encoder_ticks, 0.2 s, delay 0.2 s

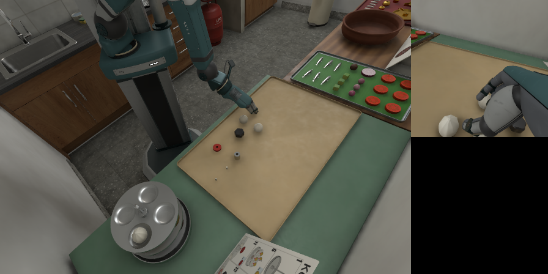R joints -52 48 123 -37 41, 359 434 73, -16 44 -88, 94 34 1, 25, tips 15 19 125, 15 75 125, 6 43 74. Torso joints 731. Camera 931 201 705, -61 3 -79, 23 96 -14
1458,2596,3446,1633,2516,25,15,19,125,15,75,125,6,43,74,731

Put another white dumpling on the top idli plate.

1426,2609,3460,1600,2548,25,15,18,125,15,75,125,6,44,74,731
